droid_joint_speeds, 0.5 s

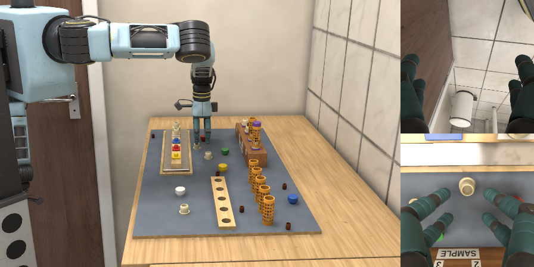R joints 92 42 -119 86 93 -63 -2, 510 -235 951, 0 0 -100, 70 71 0, 39, tips 19 -28 131, 19 27 131, -19 28 131, -19 -27 131. L joints 23 31 -128 63 -156 38 -31, 73 338 585, -11 29 -95, -68 -72 -14, 112, tips 19 66 131, 19 -66 131, -19 -66 131, -19 66 131. Torso joints 827. Base. Camera -516 -1171 1463, 69 64 -34, 68 -74 0

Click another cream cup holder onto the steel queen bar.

[-0.11, -0.05, 0.00, -0.11, -0.03, 0.08, -0.03, 1.00, 0.000, 0.042, -0.007, 0.000, -0.051, -0.012, 0.000, -0.051, -0.012, 0.000, 0.051, -0.012, 0.00, 0.00, 0.00, 0.00, 0.00, 0.00, 0.00, 0.00, 0.000, 0.000, 0.000, 0.000, 0.000, 0.000, 0.000, 0.000, 0.000, 0.000, 0.000, 0.000, 0.000, 0.000, 0.000, 0.000]
